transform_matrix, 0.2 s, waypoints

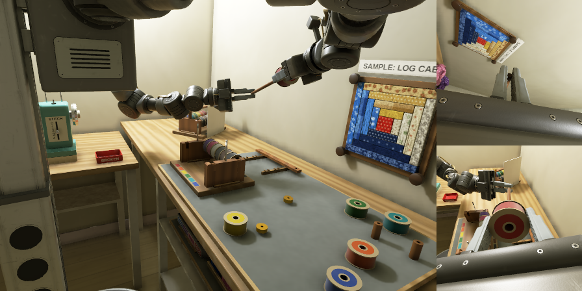R 528 -219 1169, 24 91 -34, 96 -16 24, 57. L 582 -9 1091, 79 -60 14, 9 33 94, 8. Base. Camera -32 -771 1206, 51 80 -31, 85 -52 4
right matrix: -0.165 0.958 0.235 0.528 0.386 -0.157 0.909 -0.219 0.908 0.241 -0.344 1.169; gripper: 0.057
left matrix: 0.612 0.085 0.786 0.582 0.728 0.329 -0.602 -0.009 -0.310 0.941 0.139 1.091; gripper: 0.008
base: 0.000 0.000 0.000

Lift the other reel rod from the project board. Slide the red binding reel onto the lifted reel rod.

right matrix: -0.165 0.958 0.235 0.530 0.384 -0.157 0.910 -0.210 0.908 0.241 -0.342 1.168; gripper: 0.046
left matrix: 0.611 0.086 0.787 0.582 0.728 0.329 -0.602 -0.009 -0.310 0.940 0.139 1.091; gripper: 0.000
